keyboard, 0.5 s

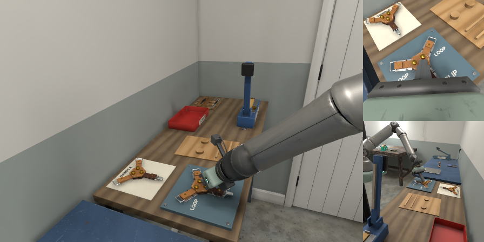R 55 468 562, -39 73 56, 83 1 56, 0. Base. Camera 516, -2 41 91, 100 5 0

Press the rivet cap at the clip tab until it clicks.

> d4 r60 z40
